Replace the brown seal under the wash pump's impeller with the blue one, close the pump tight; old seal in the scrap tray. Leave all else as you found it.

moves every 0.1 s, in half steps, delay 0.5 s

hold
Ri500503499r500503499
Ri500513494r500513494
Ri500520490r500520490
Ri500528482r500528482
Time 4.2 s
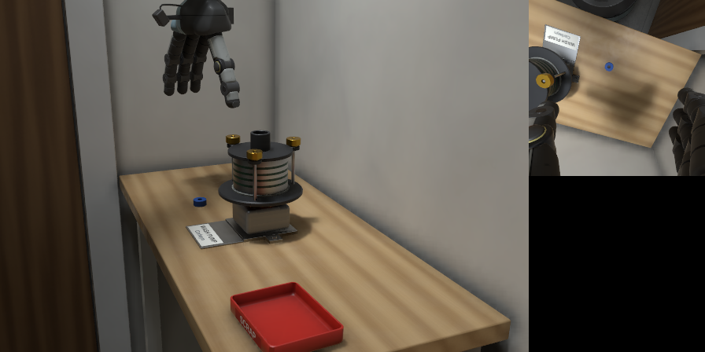C518 R471550529500600500440500580152t500408676i530590678m500590678r470590678e416418449

Ri500522485r500522485
Ri500515489r500515489
Ri500507494r500507494
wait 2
R500480498500502500500t500504500m500497500
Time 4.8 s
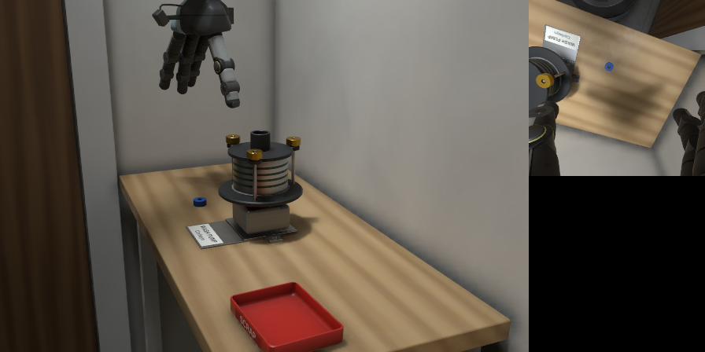C518 R471550529500600500440500580152t500407676i530614666m500590678r470614666e416418449

R503452496500506500500t500507500m500493500
R513436482502510500500t500510500m500490500
R531442459502512502500t500511499m500490499
R547460439502512502500t500510499m500490499
R553484428502514502500t500508500m500490500
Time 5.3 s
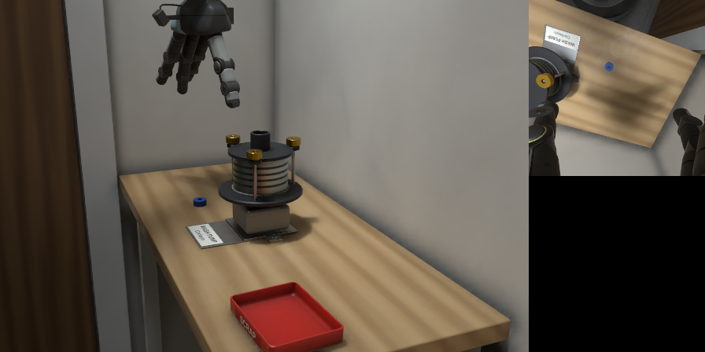C518 R471550529500600500440500580152t500407676i530621660m500590678r470621660e416418449

R555496424502514500500t500506500m500489500
R557502424500512500500t500506500m500489500
R559500425500512500500t500507500m500488500
R557500424500512500500t500507500m500489500
R552500430502512500500t500508499m500489500
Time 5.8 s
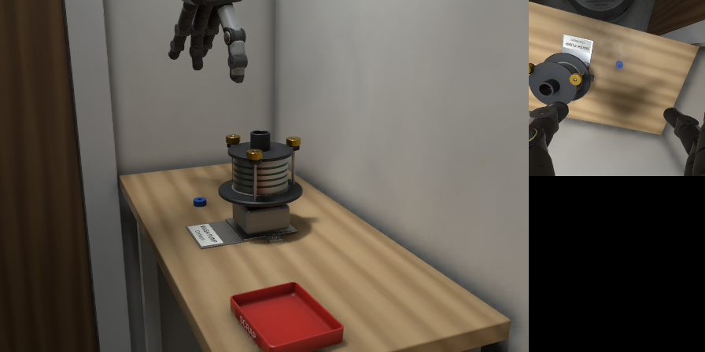C518 R478537519499600502448498585129t500422676i530621660m500575678r470621660e411414442

R544500440502510500500t500508499m500488500
R529500460500506500500t500509500m500495500
R513500484t500509500m500495500
Rt500510500
Rt500510500
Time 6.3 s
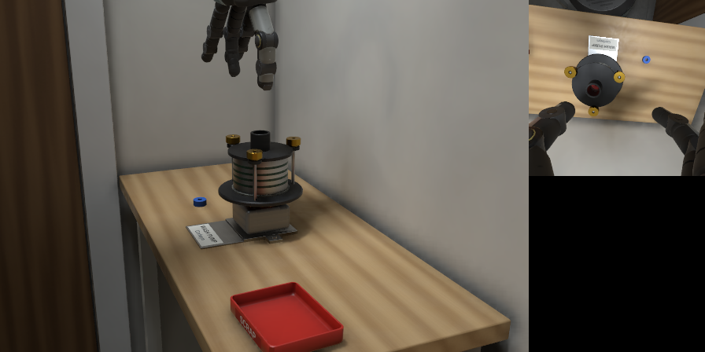C518 R494537499499600503458496591104t500431676i530621660m500558678r470621660e412413435

Rt500502500i500503497m500492499r500503497
Ri500504496m500499500r500504496
Rt500502500
R510498504t500507500i500504496m500494500r500504496
R525494508t500505500i500503497m500502500r500503497
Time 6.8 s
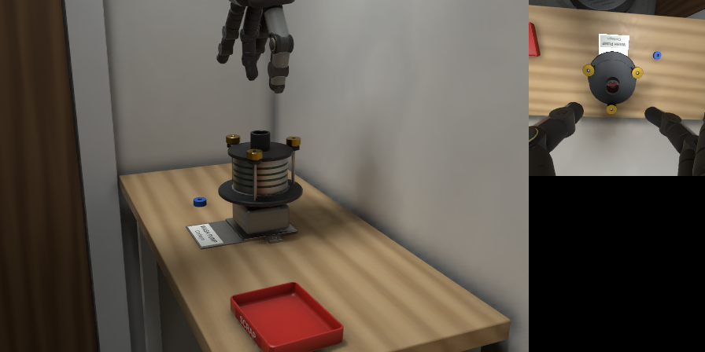C518 R499537492498600504462496592084t500442676i530621660m500549678r470621660e414414433

R542518513
R554556517500502500500i500505495m500500501r500505495
R548578516t500504500m500494500
R533578511t500507500m500490500
R515552505t500510500m500489500
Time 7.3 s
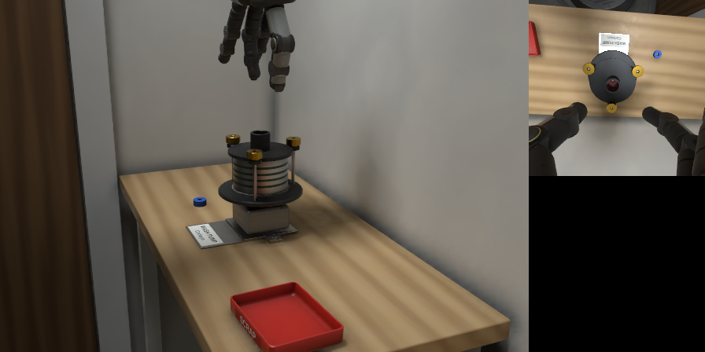C518 R500536493499600504462496592072t500448676i530620661m500544678r470620661e414414433

R506522501t500511500m500488500
Rt500512500m500490500
R498500500t500512500m500495500
Rt500502500i500505495r500505495
R500500500t500512497i500503497m500481494r500503497
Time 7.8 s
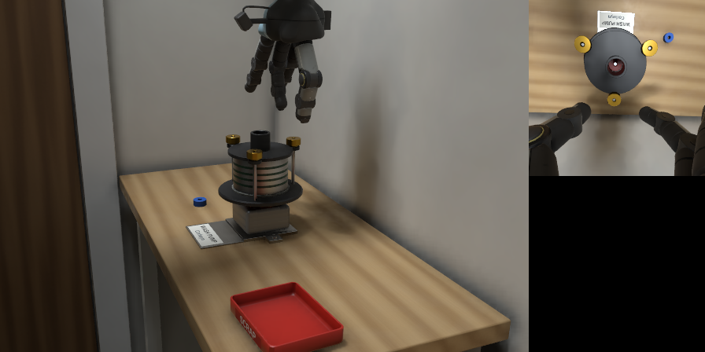C518 R511552496498600503463496593062t500454676i530619662m500540678r470619662e429421439

Rt500502500i500505495m500498500r500505495
Rt500507498i500505495m500493498r500505495
Rt500500501i500505496m500508503r500505496
hold
Ri500505496r500505496
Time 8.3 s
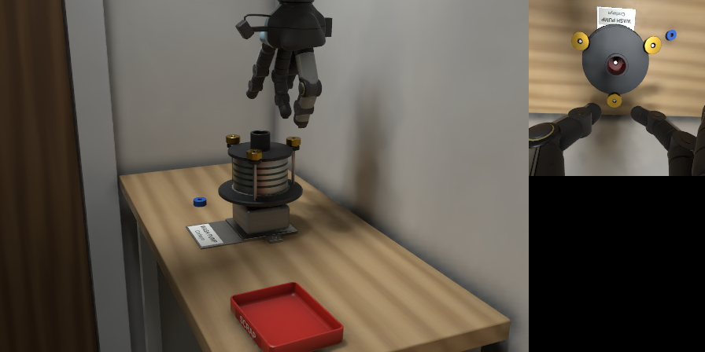C518 R512553496499600504463496593039t500466676i530619662m500529678r470619662e431422440

Ri500504496r500504496
Rm500501500
hold
R490510498i500501499r500501499
R476528496
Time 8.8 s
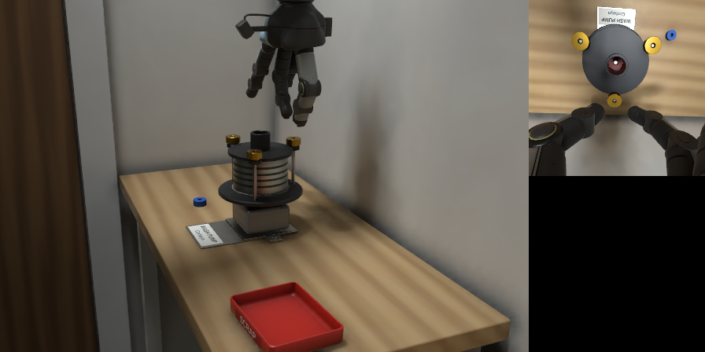C518 R512553496499600504463496593030t500471675i530621661m500525678r470621661e431422440

R472540497
R478542498m500499500
R486530502t500502499i500499501m500496499r500499501
R490514509t500506498i500496504m500490497r500496504
R505502517t500501500i500501500m500499500r500501500
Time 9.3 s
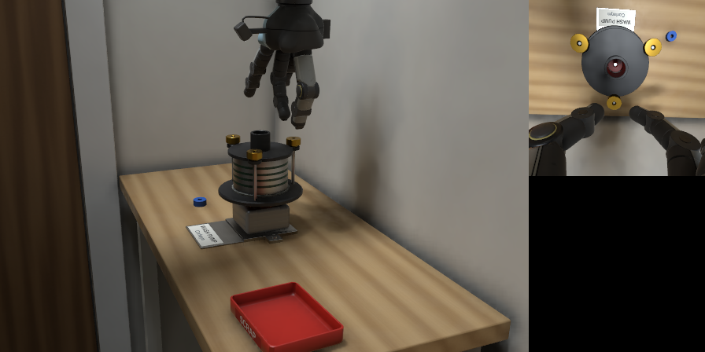C518 R511554496499600504463496593033t500471676i530625657m500527678r470625657e431422440

R528500527i500501499m500502501r500501499
R541500531
R548502540
R540510513t500505500i500503497r500503497
R533510459t500504500m500501500
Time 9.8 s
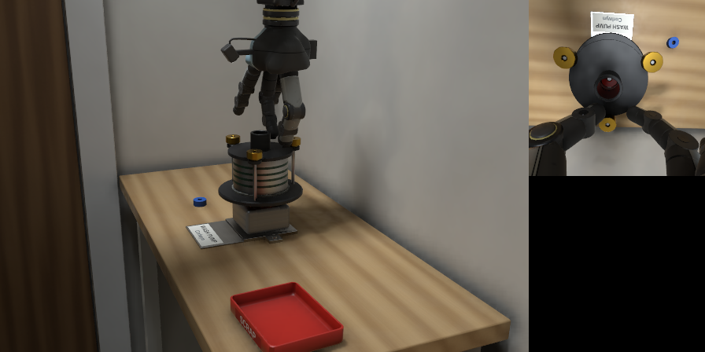C518 R506562497499600504463496593025t500473675i530623658m500522677r470623658e431422441

R513506433
R482498448502500500500
R459498467t500499500
R453502464m500495499
R461502489m500491498
